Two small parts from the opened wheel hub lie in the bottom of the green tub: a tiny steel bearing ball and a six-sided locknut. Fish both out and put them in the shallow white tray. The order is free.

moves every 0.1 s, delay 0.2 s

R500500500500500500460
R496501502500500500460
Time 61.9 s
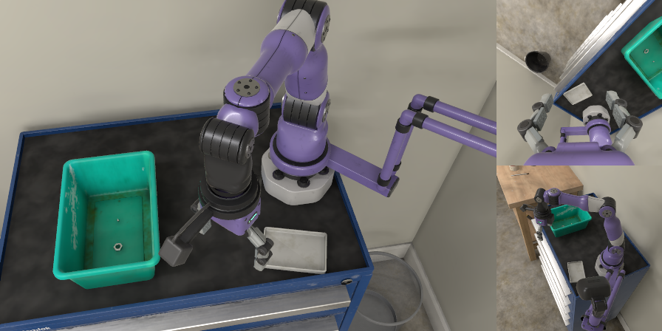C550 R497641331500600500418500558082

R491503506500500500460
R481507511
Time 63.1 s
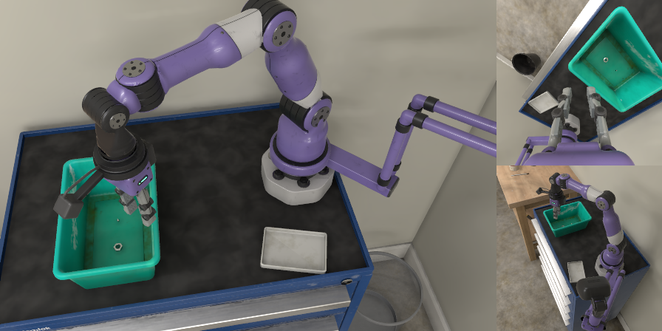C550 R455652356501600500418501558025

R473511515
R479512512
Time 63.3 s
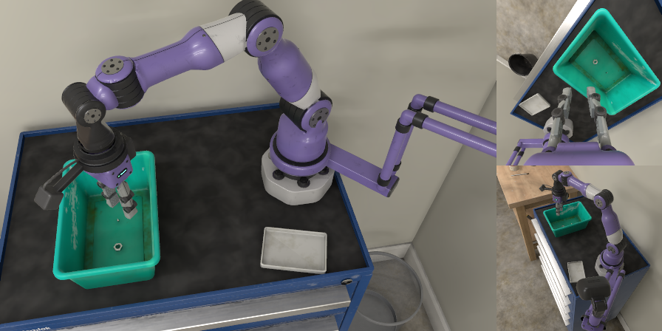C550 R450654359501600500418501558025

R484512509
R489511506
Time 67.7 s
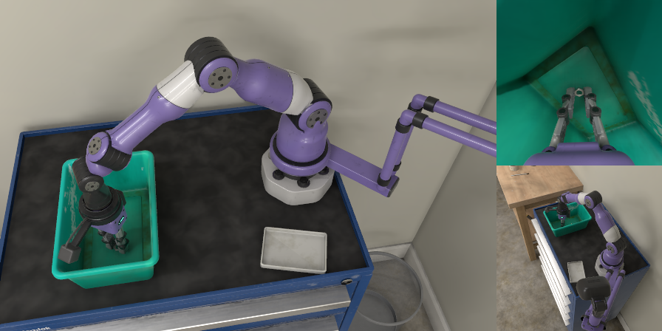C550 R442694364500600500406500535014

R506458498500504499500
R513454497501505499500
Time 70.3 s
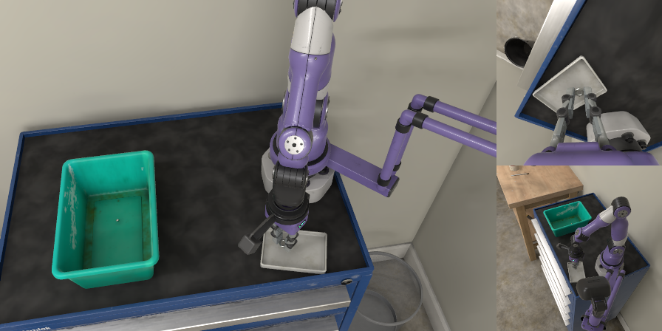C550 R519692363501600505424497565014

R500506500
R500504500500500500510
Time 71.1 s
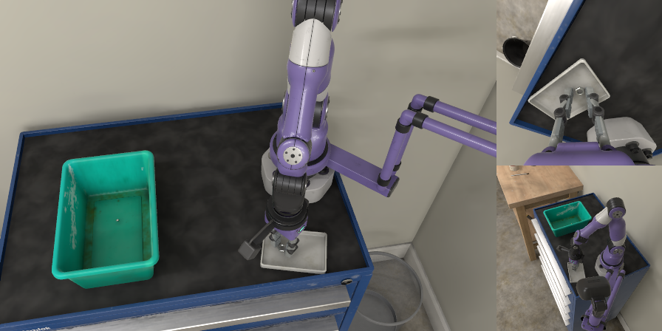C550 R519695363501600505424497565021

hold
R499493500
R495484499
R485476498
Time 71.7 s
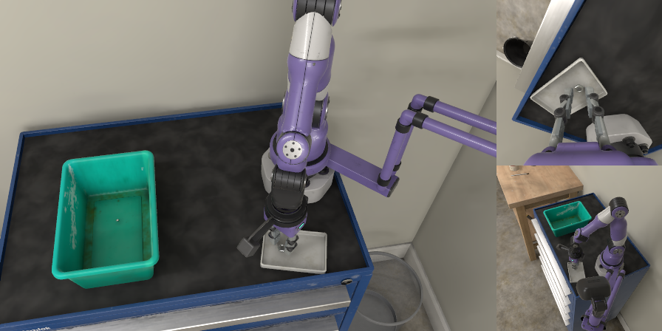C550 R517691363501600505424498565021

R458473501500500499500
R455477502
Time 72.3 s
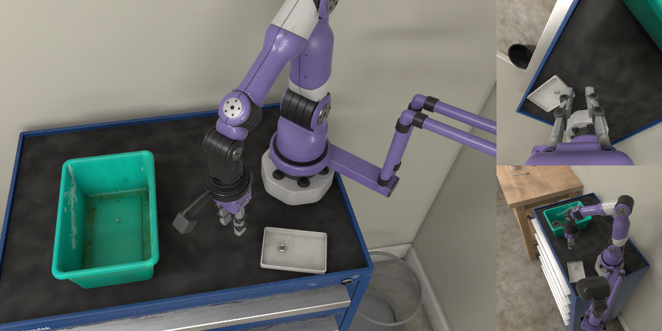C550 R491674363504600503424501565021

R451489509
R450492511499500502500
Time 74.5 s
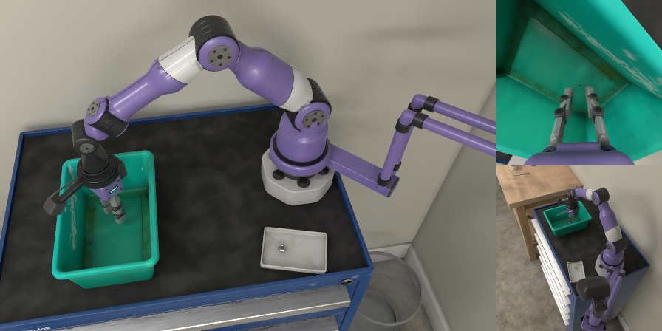C550 R439691377500600500424500565021

R501504474
R501508480
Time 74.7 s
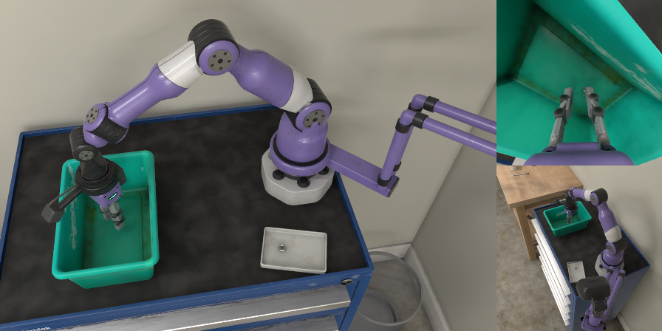C550 R439691372500600500424500565021

R501510488
R500509495
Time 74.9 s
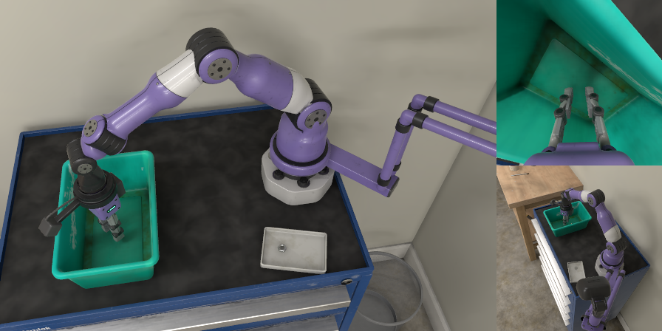C550 R440693367500600500424500565021

R500507499
R500503500
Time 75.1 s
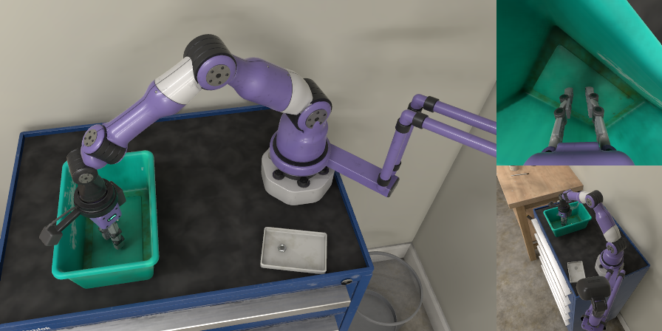C550 R440695366500600500424500565021

R500501500
R500500500500500500490
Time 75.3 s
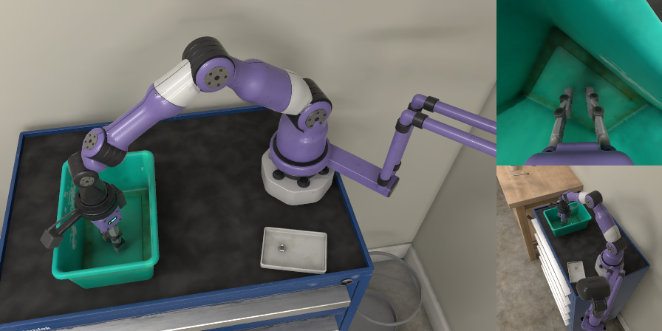C550 R440696366500600500424500565020

R500501500500500500490
R500501500500500500490
R500501500500500500491
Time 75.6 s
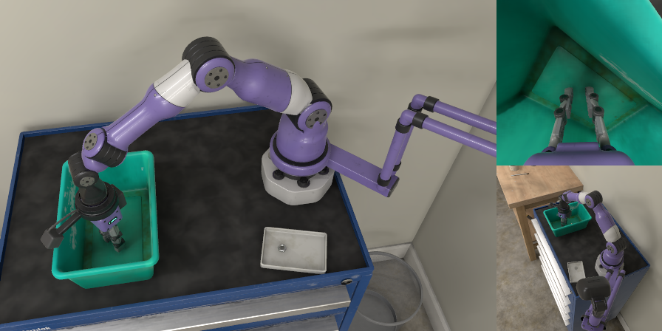C550 R440696366500600500424500565018

R500501500500500500489
hold
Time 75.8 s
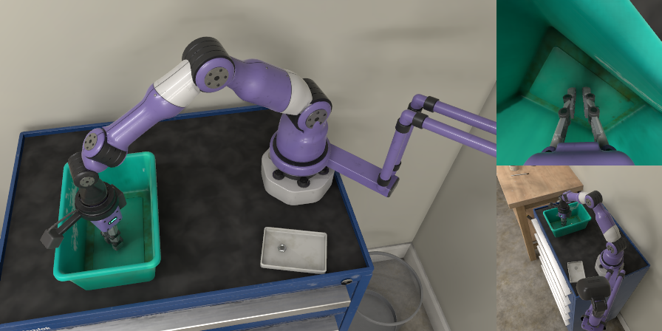C550 R440696366500600500424500565009

R500500500
hold
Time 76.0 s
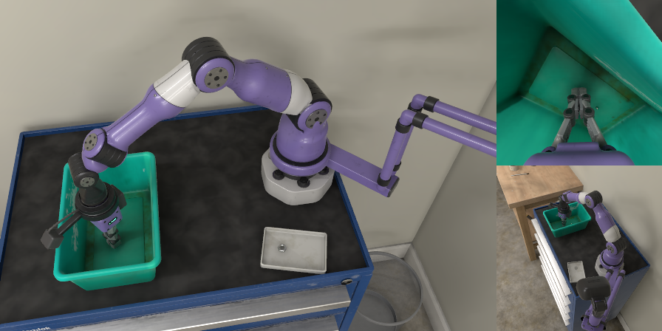C550 R440696366500600500424500565000

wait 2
R500494502
R500489506500500500520
R500487514
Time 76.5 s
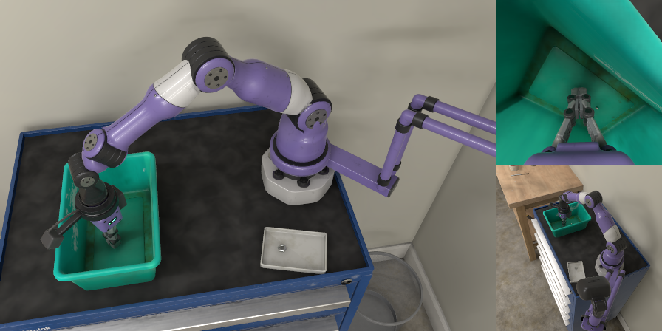C550 R440696366500600500424500565000

R500487521
R500492521
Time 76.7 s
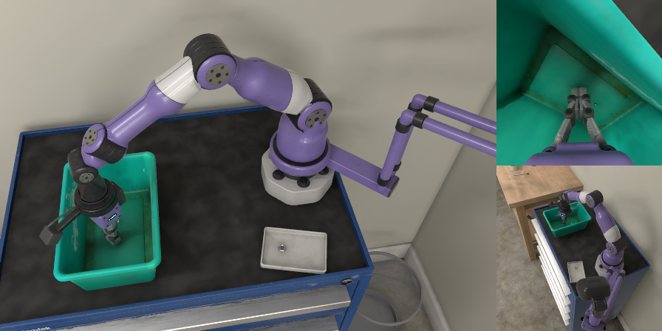C550 R440693368500600500424500565000

R500498518
R500501513
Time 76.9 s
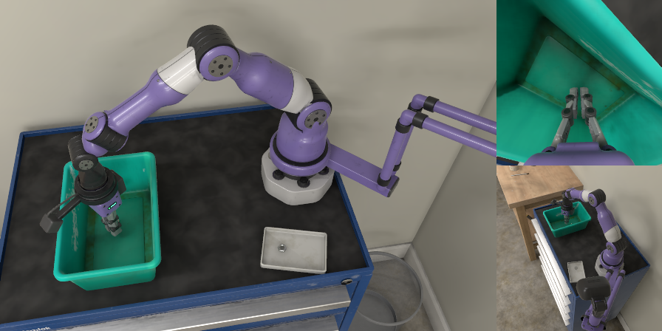C550 R439690373500600500424500565019

R500502507
R500502503
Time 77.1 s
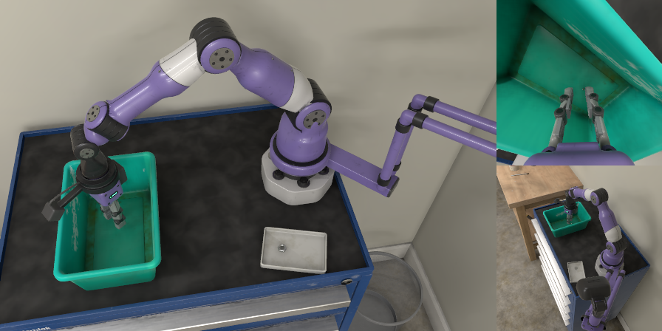C550 R439690376500600500424500565020

hold
hold
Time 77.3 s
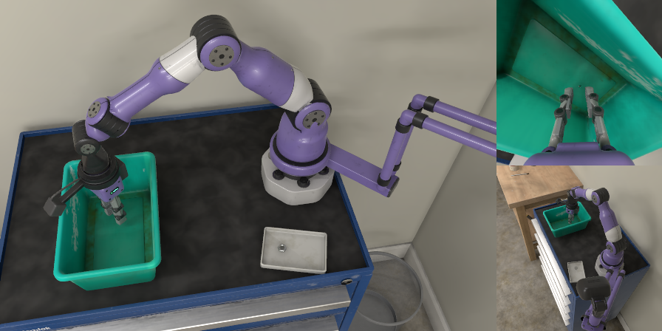C550 R439690378500600500424500565020

R500500500
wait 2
R500504500
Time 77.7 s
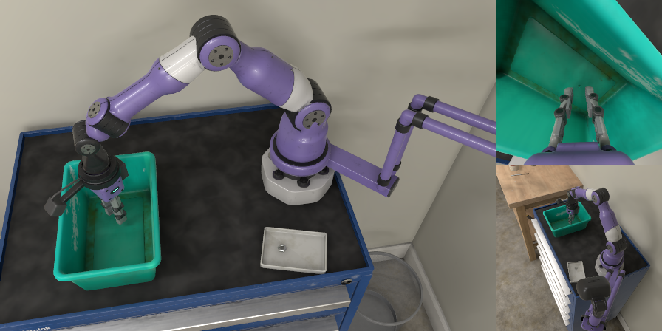C550 R439691378500600500424500565020

R500508500
R500510500
R500509500
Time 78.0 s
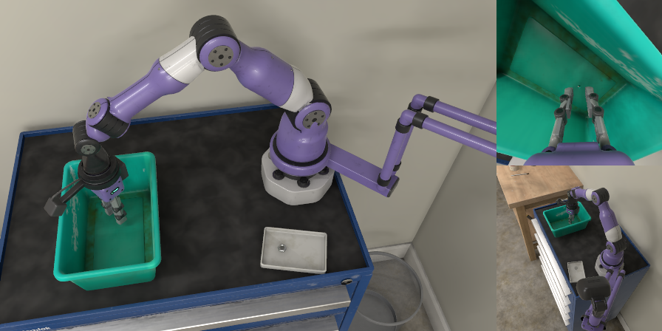C550 R439692378500600500424500565020

R500507500
R500504500
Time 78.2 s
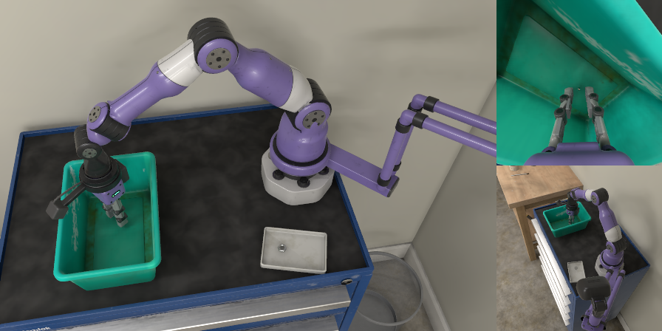C550 R439694378500600500424500565020

R500502500
hold
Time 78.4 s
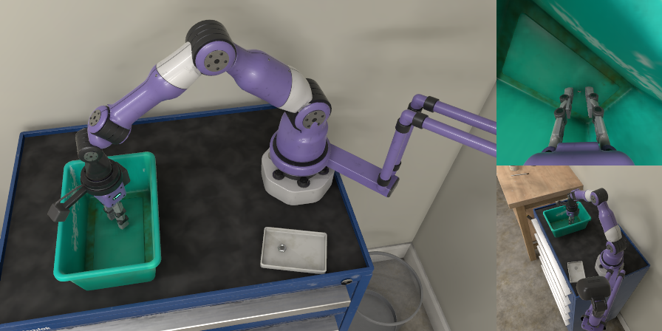C550 R439695378500600500424500565020

hold
R500500500500500500490
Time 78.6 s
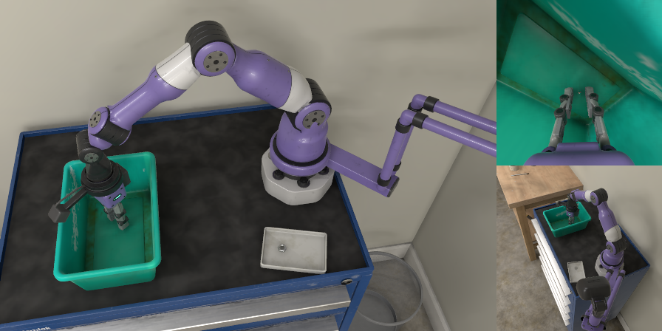C550 R439696378500600500424500565020

R500501500500500500490
R500501500500500500490
hold
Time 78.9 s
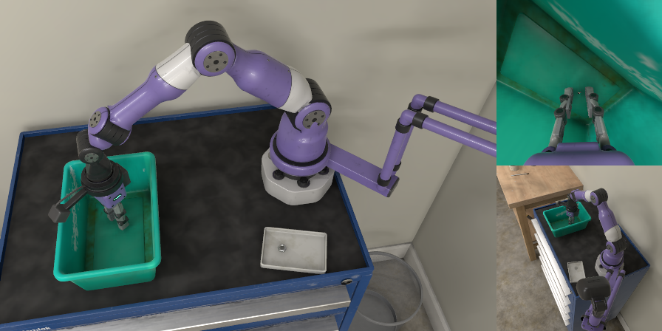C550 R439696378500600500424500565020

R500501500500500500489
hold
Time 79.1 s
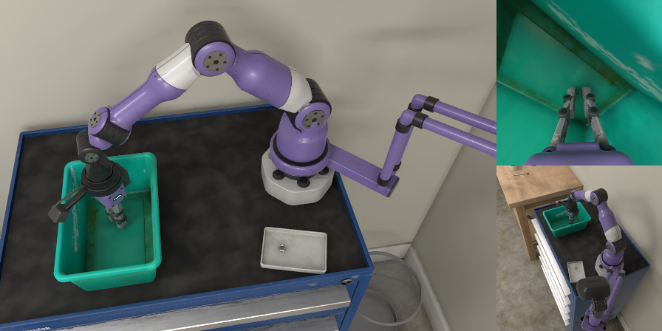C550 R439696378500600500424500565010

hold
hold
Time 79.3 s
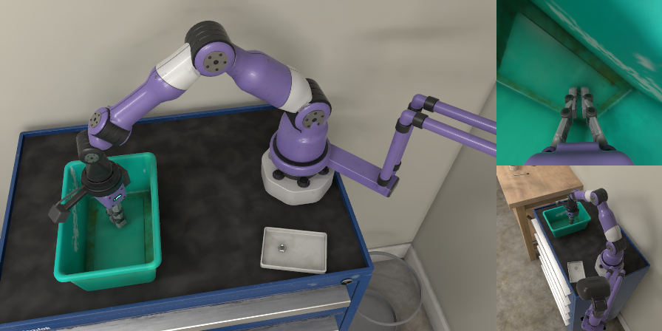C550 R439696378500600500424500565005

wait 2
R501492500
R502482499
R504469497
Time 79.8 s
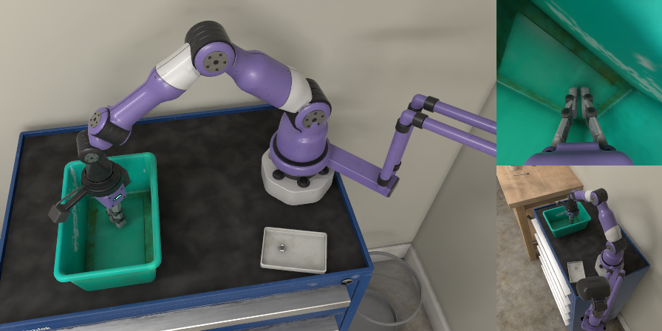C550 R440694378500600500424500565005

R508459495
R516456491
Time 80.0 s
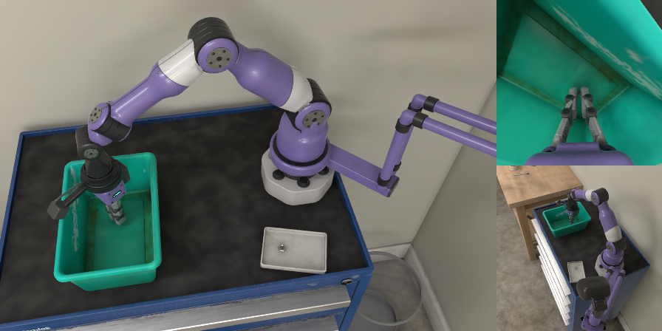C550 R440690378500600500424500565006

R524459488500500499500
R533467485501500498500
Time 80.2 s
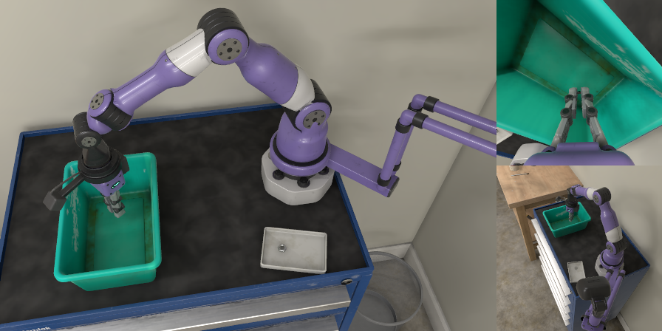C550 R442680376499600500424500565006

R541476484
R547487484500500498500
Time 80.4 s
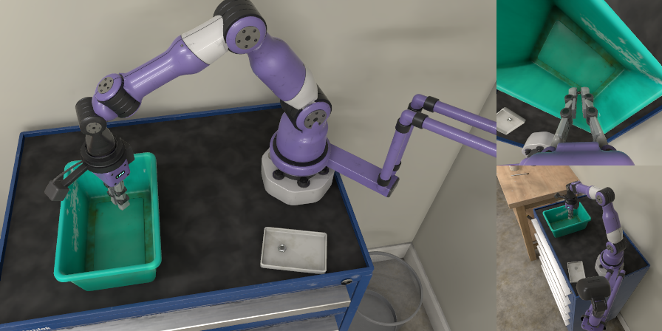C550 R449672373500600500424499565006

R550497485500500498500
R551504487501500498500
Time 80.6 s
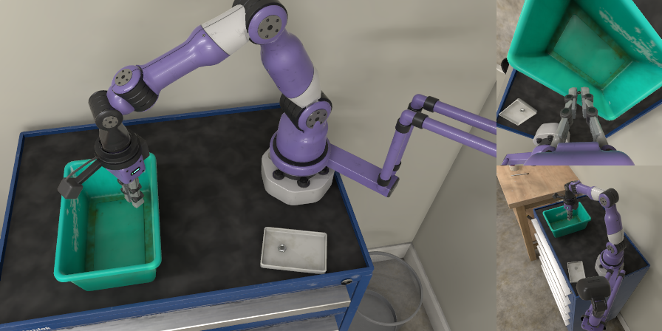C550 R458667370500600501424499565006

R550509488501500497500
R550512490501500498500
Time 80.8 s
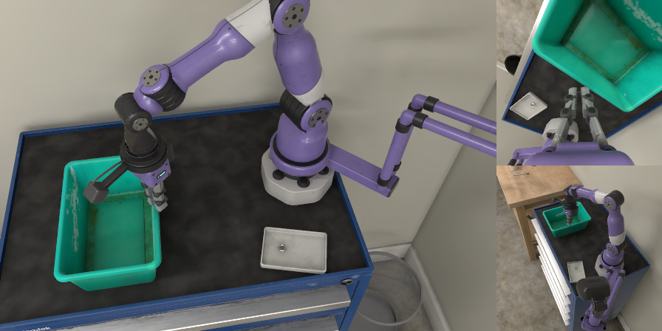C550 R470667367501600502424499565006

R551515492
R550517494
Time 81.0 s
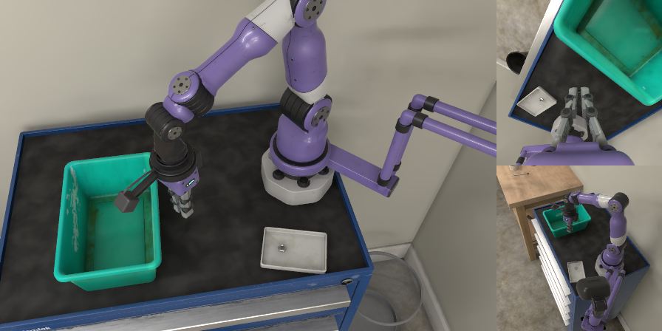C550 R480669364502600503424500565005

R549518495501500499500
R549519496
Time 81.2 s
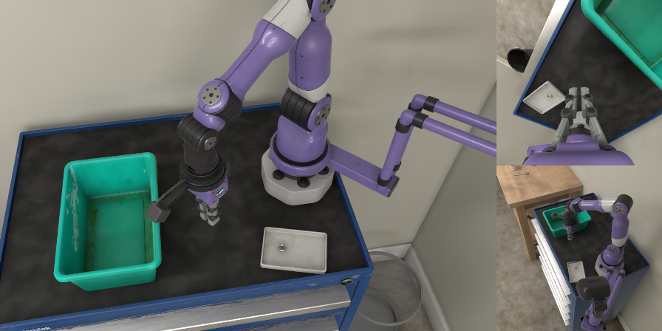C550 R492673363501600503424499565005

R549519497500500500500
R548519498
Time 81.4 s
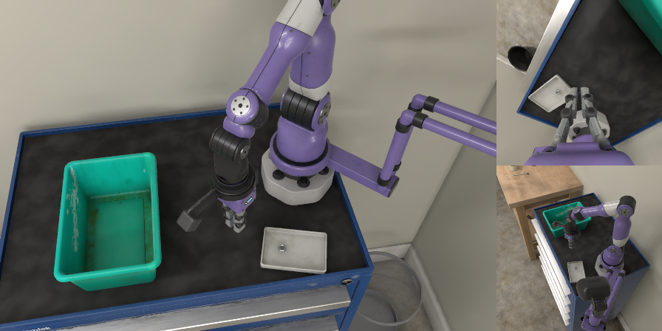C550 R502677362501600505424498565005

R546519499500500500500
R537518500
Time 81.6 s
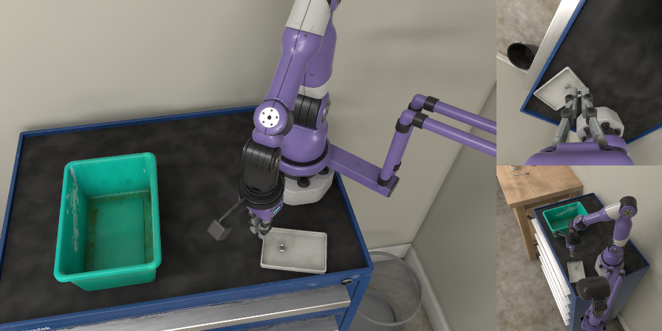C550 R513681362500600505424497565005

R527515501
R517512501
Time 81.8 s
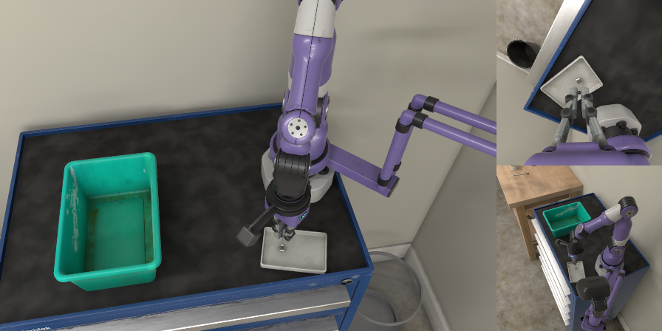C550 R523685362499600505424496565005

R508509500
R503505500
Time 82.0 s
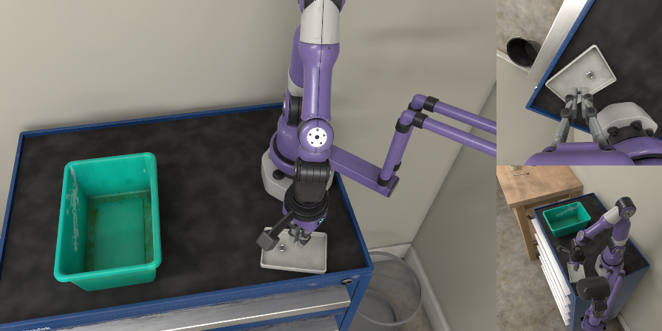C550 R528689362500600505424497565005

hold
hold
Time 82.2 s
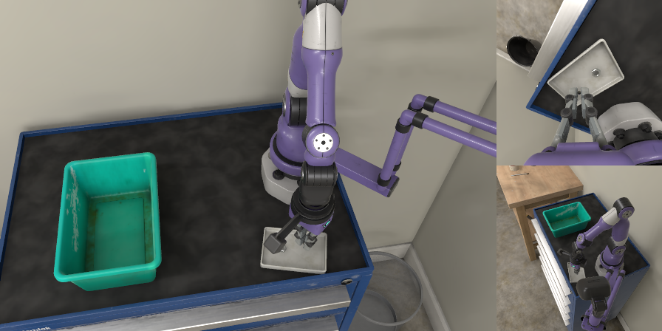C550 R529690362500600505424497565005

R500504500
R500507500
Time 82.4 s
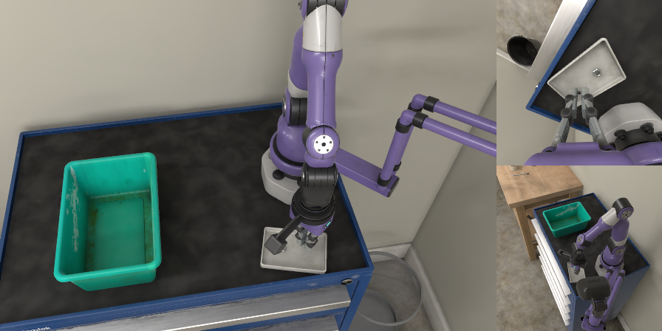C550 R529690362500600505424497565005

R500509500
R500509500501500500500
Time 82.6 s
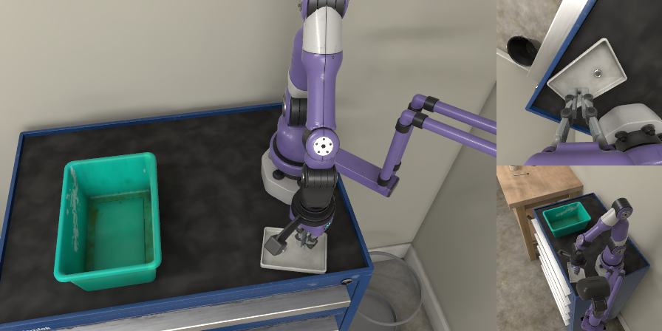C550 R529692362500600505424497565005

R500506500
R500504500500500500510
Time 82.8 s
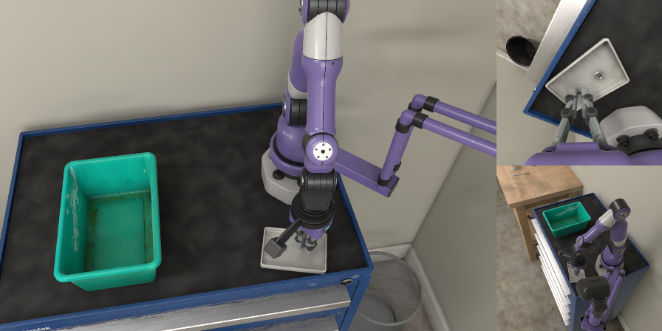C550 R529694362500600505424497565005

hold
R500501500
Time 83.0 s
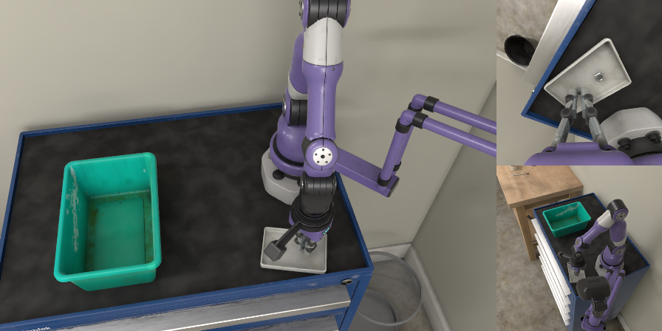C550 R529695362500600506424497565005

hold
hold
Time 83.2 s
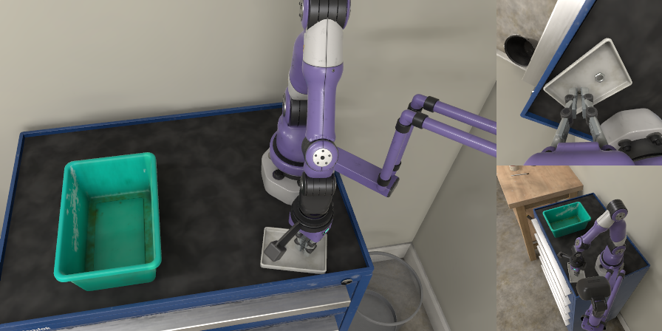C550 R529695362500600505424497565015

hold
hold
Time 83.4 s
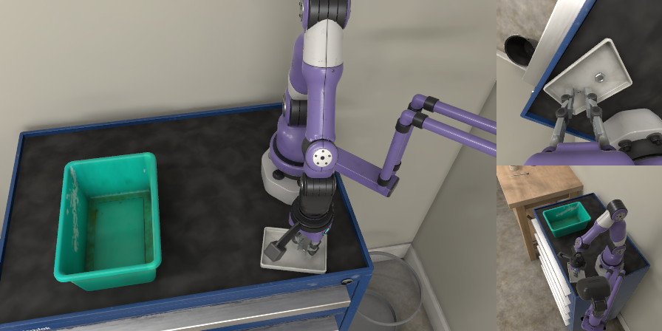C550 R529695362500600505424497565016

hold
R500493500
R500485500500500500529
R500473499
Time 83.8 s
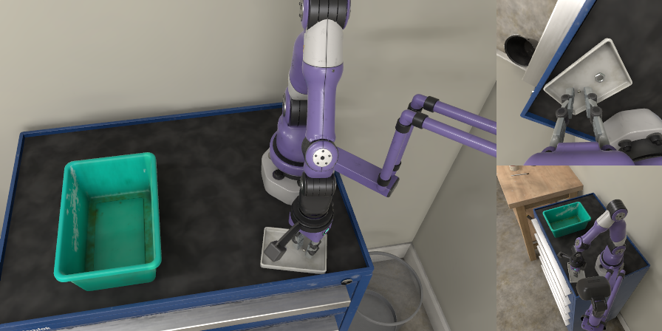C550 R529694362500600505424497565016

R500463500
R500460500
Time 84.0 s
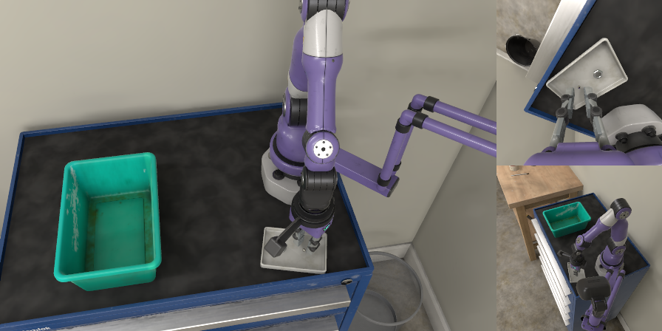C550 R529688362500600505424497565016

R500462500
R500471500
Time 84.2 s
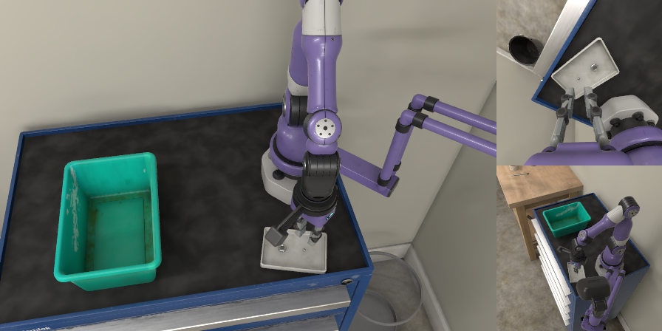C550 R529679362500600505424497565026

R500483500
R500492500
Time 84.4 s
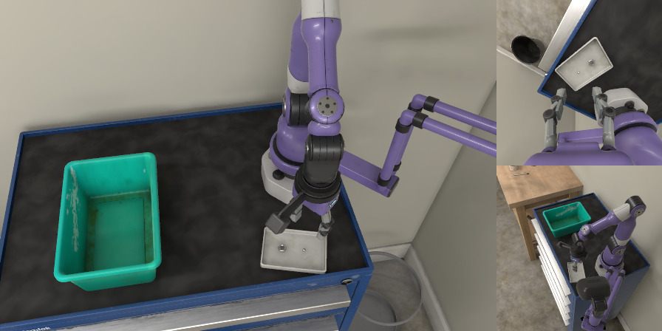C550 R529672362500600505424497565045

hold
R500500500
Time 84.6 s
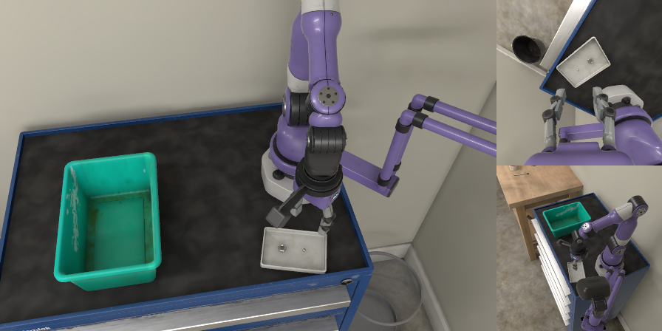C550 R529670362500600505424497565045

hold
hold
